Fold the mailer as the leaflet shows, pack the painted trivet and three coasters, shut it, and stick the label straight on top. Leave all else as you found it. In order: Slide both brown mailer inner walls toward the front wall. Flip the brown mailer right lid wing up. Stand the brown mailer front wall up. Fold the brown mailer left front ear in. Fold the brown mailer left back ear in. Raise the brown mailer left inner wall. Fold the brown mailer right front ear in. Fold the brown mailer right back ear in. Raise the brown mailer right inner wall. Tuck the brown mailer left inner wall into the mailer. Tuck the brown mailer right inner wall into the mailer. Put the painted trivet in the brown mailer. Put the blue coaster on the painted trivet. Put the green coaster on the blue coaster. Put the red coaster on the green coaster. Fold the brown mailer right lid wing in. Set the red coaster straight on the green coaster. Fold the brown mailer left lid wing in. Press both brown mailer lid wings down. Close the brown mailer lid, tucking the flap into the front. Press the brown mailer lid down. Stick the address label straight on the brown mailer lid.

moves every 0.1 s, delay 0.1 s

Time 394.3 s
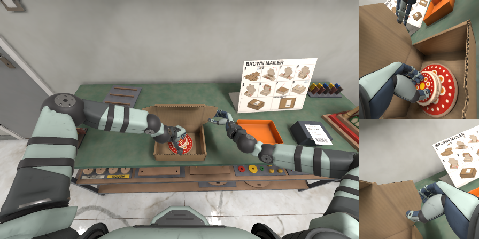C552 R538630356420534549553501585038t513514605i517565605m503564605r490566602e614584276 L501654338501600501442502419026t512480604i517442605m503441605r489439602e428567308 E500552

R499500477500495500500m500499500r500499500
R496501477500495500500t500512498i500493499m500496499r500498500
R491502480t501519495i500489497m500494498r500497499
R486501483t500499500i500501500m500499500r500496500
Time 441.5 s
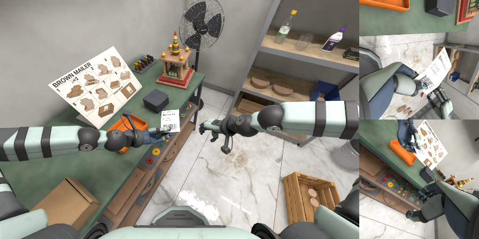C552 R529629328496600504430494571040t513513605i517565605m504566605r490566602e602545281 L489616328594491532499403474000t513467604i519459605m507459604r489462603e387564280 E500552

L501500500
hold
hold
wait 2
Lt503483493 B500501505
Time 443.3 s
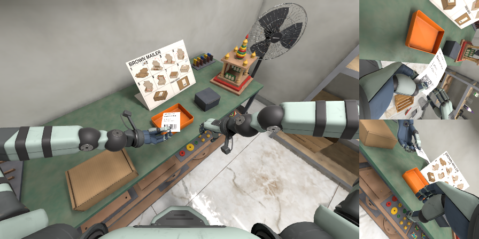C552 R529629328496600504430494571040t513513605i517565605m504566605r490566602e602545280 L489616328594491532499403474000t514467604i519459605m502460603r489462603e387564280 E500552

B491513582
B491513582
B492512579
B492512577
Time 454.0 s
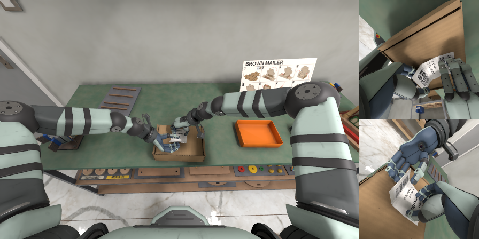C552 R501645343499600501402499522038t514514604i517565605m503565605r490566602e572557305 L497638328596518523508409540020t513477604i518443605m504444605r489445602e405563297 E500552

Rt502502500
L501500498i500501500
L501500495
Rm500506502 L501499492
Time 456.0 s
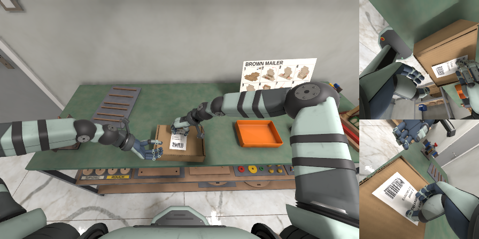C552 R501645343499600501403499522038t513514605i517565605m503565605r490566602e572557305 L477629318597513522505406534020t513477604i518445605m504444605r489445602e387561280 E500552

L461492525507502496500
Rt498498500 L471494518505502497500
L487497509
Rm501508502
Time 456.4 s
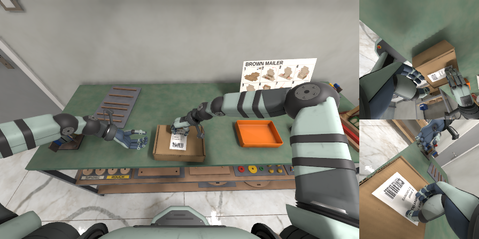C552 R501646343499600501403499522039t513513604i517565605m503565605r490566602e572557305 L463626327598506520501404526020t513477604i518445605m504444605r489445602e383561272 E500552

Rt497499500
hold
Rt497498500m501509502
hold
L502500500
L503500500
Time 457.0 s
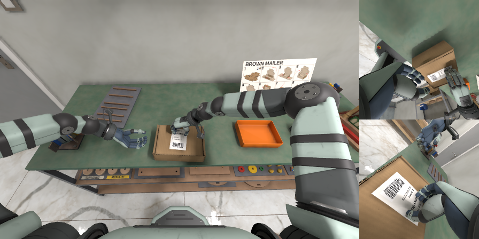C552 R501646343499600501403499523039t513513604i517565605m503565605r490566602e572557305 L463626327598506520501404526020t513477604i518445605m504444605r489445602e382561272 E500552

Rt496498500
hold
hold
R502495498498499499500
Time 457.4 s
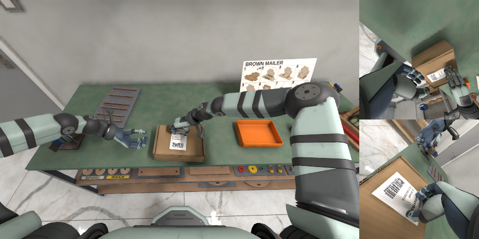C552 R501646343499600501403499523039t513513604i517565605m504565605r490566602e572557305 L463626327598506520501404526020t513477604i518445605m504444605r489445602e383561273 E500552

R502492494497499498500m500509503
R500492481t501500500m500502501
R500496467m499494499
R501501474t503501500m500492498
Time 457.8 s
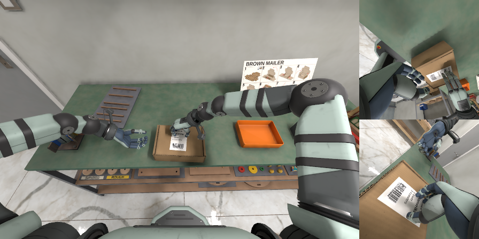C552 R501643337501600498402501522044t510512604i517565605m504573607r490566602e573554302 L463626326598506520501404527020t513477604i518445605m504444605r489445602e383561271 E500552

R501507489
R501511499t501501500
R500511501
R501508500
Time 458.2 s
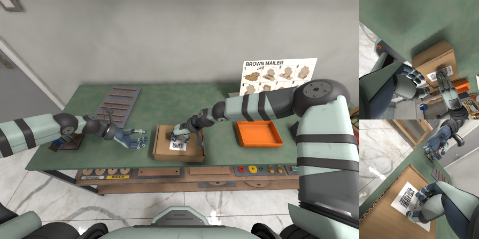C552 R500646333500600499402500522039t512513604i517565605m504564605r490566602e574554303 L463626327598506520501404526020t513477604i518445605m504444605r489445602e383561272 E500552

R503505499m499502501
R504498499m499503501
R503491497m499503501
R501489482m499502501
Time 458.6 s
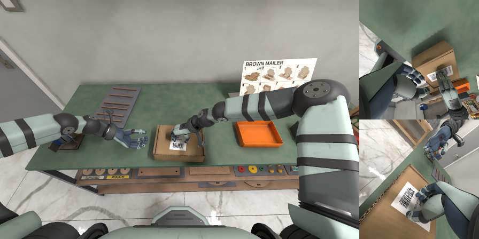C552 R501645333500600499402501522039t512513604i517565605m503565605r490566602e574554303 L463626327598506520501404527020t513477604i518445605m504444605r489445602e383561272 E500552

R500493467m500500501e508493495
R500501473m500499500e504502499
R500508489
R501511499
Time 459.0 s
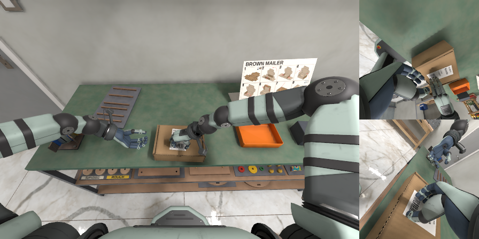C552 R500644324501600499402501522040t512513604i517565605m503566606r490566602e577552301 L463626327598506520501404526020t513477604i518445605m504444605r489445602e383561272 E500552

R501510501
R501506499
R502503499m500502501
R503493499500500499500m500503501
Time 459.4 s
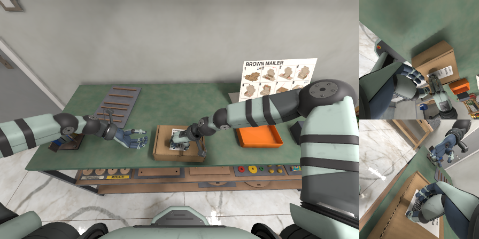C552 R500646324500600499402500522038t512513604i517565605m503564604r490566602e576554302 L463626327598506520501404526020t513477604i518445605m504444605r489445602e383561272 E500552

R504482499
R511475498501502502500
R523476495501505503500m500499500
R535479493501506504500m500499500
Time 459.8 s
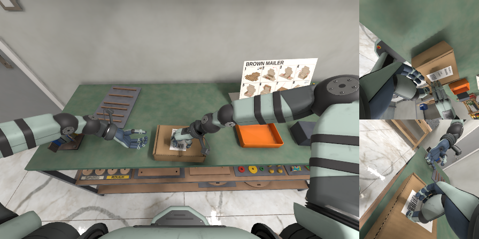C552 R504639323499600500403499524040t512513604i517565605m503566605r490566602e579549299 L463626327598506520501404527020t513477604i518445605m504444605r489445602e383561271 E500552

R542481493501506505500
R542482493501508504500e546500467
R540483493501510503500e541501465
R538483493501511502500e537502463
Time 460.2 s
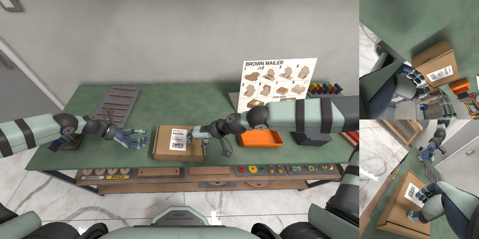C552 R520631321493600502406493535039t512513604i517565605m503565605r490566602e597547287 L463626327598506520501404526020t513477604i518445605m504444605r489445602e382561272 E500552

R537483493501512502500e535504460
R534485494501512503500e530507461
R529488495501511502500e524509466
R517493497501507501500e514507480
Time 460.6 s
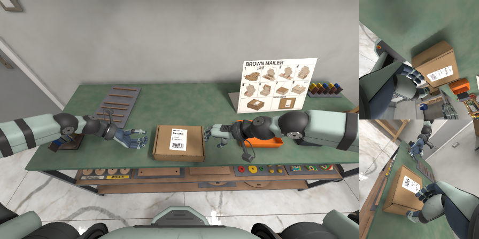C552 R535624318489599505414488550039t512513604i517565605m503565605r490566602e612548270 L463626327598506520501404526020t513477604i518445605m504444605r489445602e382561272 E500552

Re505502494
hold
hold
R500499499
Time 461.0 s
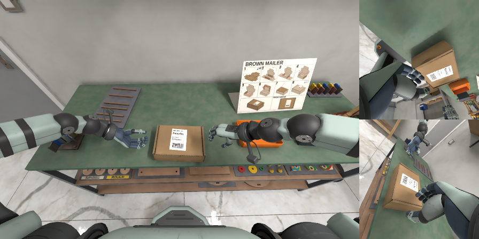C552 R538624318489599506417487554039t512513604i517565605m503565605r490566602e616551264 L463626327598506520501404527020t513477604i518445605m504444605r489445602e383561272 E500552

hold
R492502501500497499500
R476509508499493498500
R462515514499489496500
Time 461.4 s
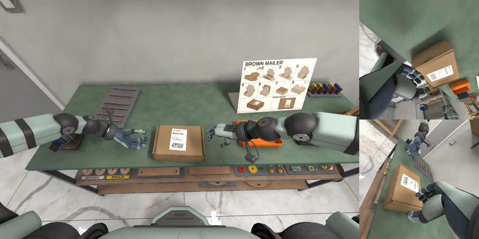C552 R535624319490599506415488551039t512513604i517565605m503565605r490566602e614550267 L463626327598506520501404526020t513477604i518445605m504444605r489445602e382561272 E500552

R454518516498488496500
R453518516498488497500
R456518515499488497500
R460517514500490497500
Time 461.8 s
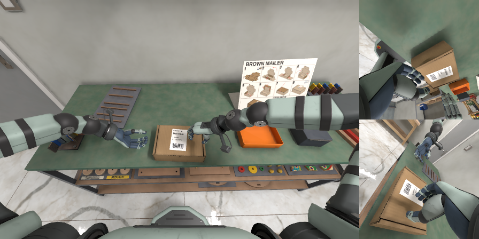C552 R517632326495600501407495535039t512513604i517565605m503565605r490566602e597546287 L463626327598506520501404527020t513477604i518445605m504444605r489445602e383561272 E500552

R465517515500493497500
R471517514500495498500
R478516511500495499500
R486514507500496499500
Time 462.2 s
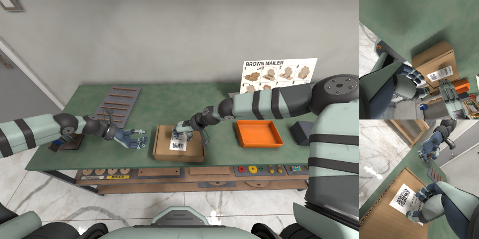C552 R502640332499600500403499525039t512513604i517565605m503565605r490566602e578549299 L463626327598506520501404526020t513477604i518445605m504444605r489445602e383561272 E500552

R495511503e492513507
R501508500
R502506499
R502504499
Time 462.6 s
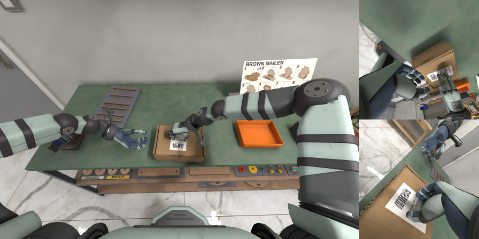C552 R500644334500600500403500523039t512513604i517565605m503565605r490566602e574554303 L463626327598506520501404526020t513477604i518445605m504444605r489445602e383561272 E500552

hold
hold
hold
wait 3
R500502499
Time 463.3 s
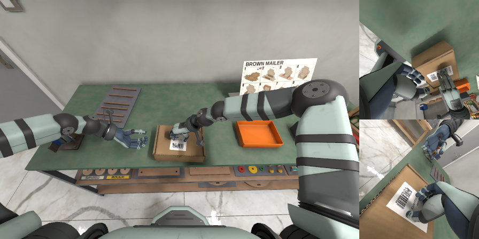C552 R500645334500600500403500523039t512513604i517565605m503565605r490566602e574554303 L463626327598506520501404526020t513477604i518445605m504444605r489445602e383561272 E500552

R500503499
R501503498
R502504498
R502504498m500501501
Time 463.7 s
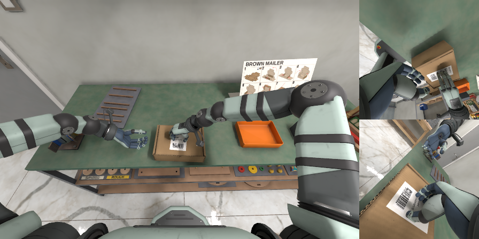C552 R499646334500600501403499523039t512513604i517565605m503565605r490566602e574555303 L463626327598506520501404526020t513477604i518445605m504444605r489445602e383561272 E500552

R502505499
hold
Rm500502501
hold
Ri501501500
R501499500500500500500m500503501
R502495499499501499500t500501500
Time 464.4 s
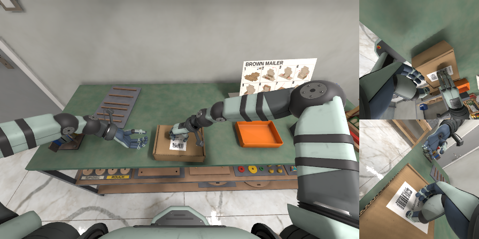C552 R499646335499600501403499522039t513513604i517565605m503564605r490566602e573555304 L463626327598506520501404526020t513477604i518445605m504444605r489445602e383561272 E500552

R503491496m500503501
R501491479499500499500i499500500m500499500
R500495466
R500501474
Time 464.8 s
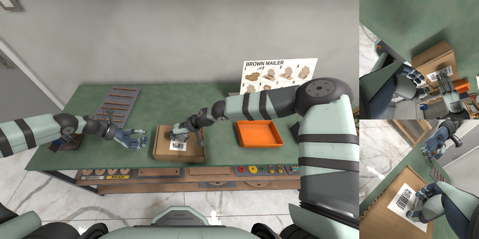C552 R500644331501600499403501523040t513513604i518566605m503567606r490566602e574552302 L463626327598506520501404527020t513477604i518445605m504444605r489445602e383561271 E500552

R501506490
R501509498
R500510500
hold
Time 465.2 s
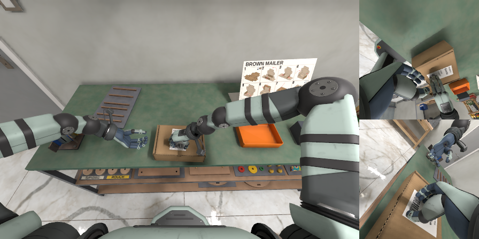C552 R499646325501600499403501523039t513513604i517566605m503566606r490566602e575553302 L463626327598506520501404526020t513477604i518445605m504444605r489445602e383561272 E500552

hold
hold
Ri501500500m500503501
hold
hold
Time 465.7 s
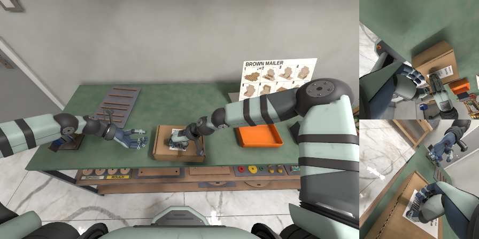C552 R499646325500600500403500523038t513513604i518566605m503564604r490566602e575553303 L463626327598506520501404526020t513477604i518445605m504444605r489445602e383561272 E500552

R502504499m500504501
Ri500499500m500504502
hold
Rm500505502
hold
R503503498m500506502
hold
Rm500506502
hold
R501499499500500500500
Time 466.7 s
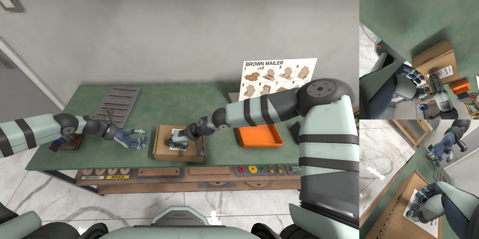C552 R499646325500600500403500523038t513513604i518565605m503565605r490566602e575553302 L463626327598506520501404526020t513477604i518445605m504444605r489445602e383561272 E500552

R501494499499500499500i500501500m499506502
R501489499m499505502
R501485499m500499500
R501483499m500496499
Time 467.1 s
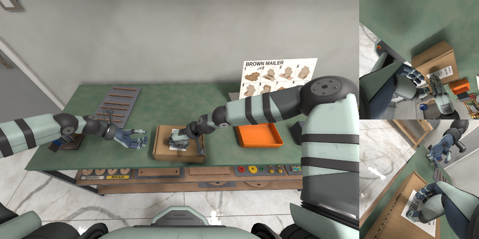C552 R499643325501600499403501523042t513513604i518566605m503571607r490566602e575551301 L463626327598506520501404527020t513477604i518445605m504444605r489445602e383561272 E500552

R501489499m501495498 L501499498
R501496499
hold
hold
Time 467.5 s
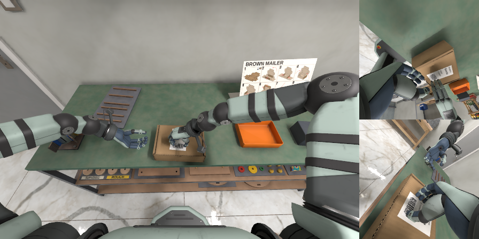C552 R499640325501600499403501523039t513514604i518566605m504566605r490566602e575548300 L463626327598506520501404526020t513477604i518445605m504444605r489445602e383561272 E500552

R517489496501504502500t500496500i500504500m500504500r500503500 L497496496t500504500i500496500m500496500r500496500
R534478492502508504500t500492500i500507500m500507500r500507500 L494492492t500507500i500493500m500493500r500492500
R545472489503510506500t500489500i500510500m500510500r500510500 L493489489t500510500i500490500m500490500r500490500
R546473488503509505500t500488500i500511500m500511500r500511500 L492489488t500511500i500489500m500489500r500489500
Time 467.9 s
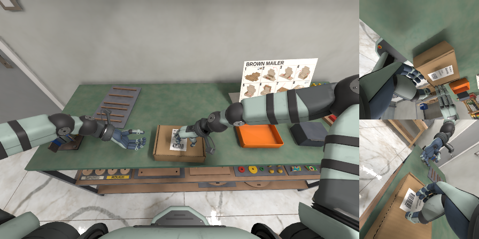C552 R508634323497600501405497531048t513509604i518570605m504570605r490571602e584546295 L461624325598506520501404527028t513481604i518440605m503440605r489440602e382561269 E500552

R543476488502509504500t500488500i500511500m500511500r500511500 L490489489t500512500i500488500m500488500r500488500
R540479488501510502500t500492500e543500458 L489489490t500512500i500488500m500488500r500488500
R539482487501510501500 L489489490t500512500i500488500m500488500r500488500
R539483486501510501500m500502500 L490489490t500512500i500489500m500489500r500489500
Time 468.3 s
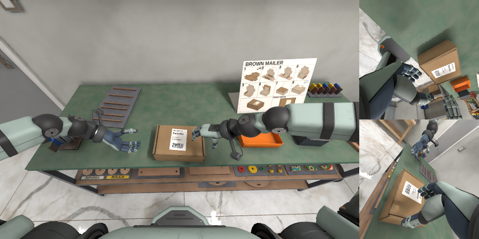C552 R526624318492600505411491544073t512496604i518583605m504582605r490583603e604544278 L457620321598506520501404526056t513495605i518426606m503426605r489425603e378562262 E500552

R537485485501509502500 L491490490t500508500
R535487486501509502500 L493492492
R531489488501510501500 L496495495
R526490490501510501500e518534466
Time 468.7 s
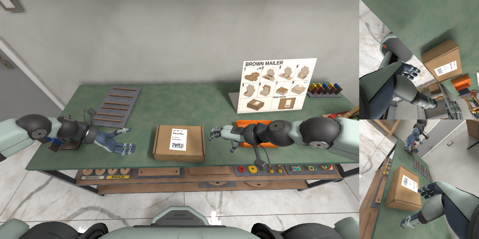C552 R541618313489599508418487556074t512496604i518583605m504583605r490583602e619551258 L453616318598506520501403526075t512504605i518417605m503417605r489417603e375563256 E500552

R515494494e511526481
R505498498500502500500e503509495
hold
hold
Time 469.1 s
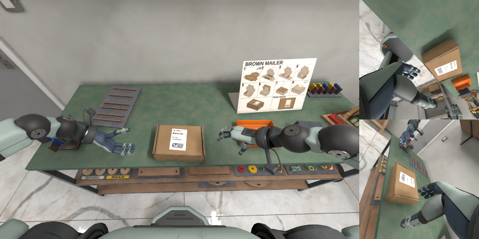C552 R546616311489599509423485562075t512496604i518583605m504583605r490583602e624561248 L452616318598507520501404526075t512504605i518417605m503417605r489416603e375563256 E500552

hold
R501499498
L500499498
L500498498
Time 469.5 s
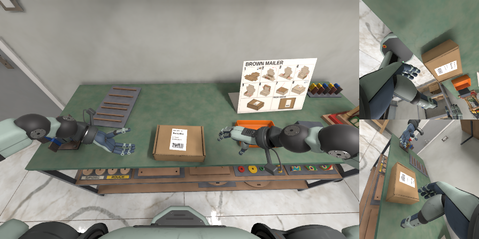C552 R547616311489599509423486562075t512496604i518583605m504583605r490583602e624561248 L453616318598507520501404526075t512504605i518417605m503417605r489416603e375563256 E500552

hold
hold
hold
hold
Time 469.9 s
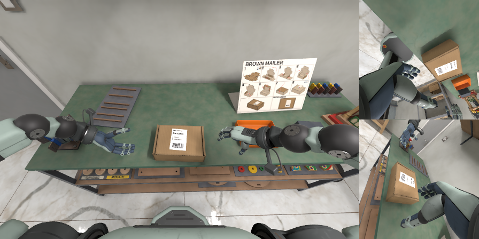C552 R547616311489599509423486562075t512496604i518583605m504583605r490583602e624561248 L452616317598506520501404526075t512504605i518417605m503417605r489416603e375564255 E500552

hold
hold
hold
hold
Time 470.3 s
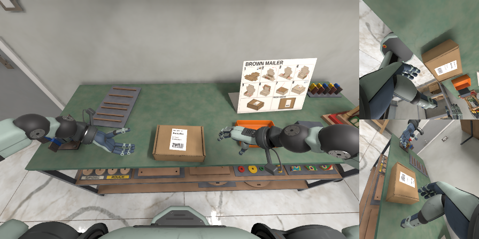C552 R547616311489599509423486562075t512496604i518583605m504583605r490583602e624561248 L452616317598506520501404526075t512504605i518417605m503417605r489416603e375564255 E500552

hold
hold
hold
hold
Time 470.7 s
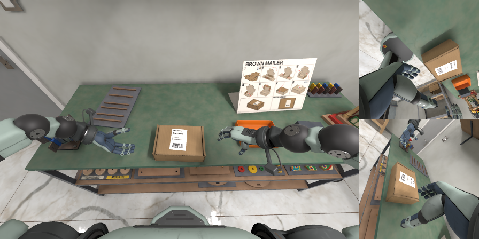C552 R547616311489599509423486562075t512496604i518583605m504583605r490583602e624561248 L452616317598506520501404526075t512504605i518417605m503417605r489416603e375564255 E500552

done
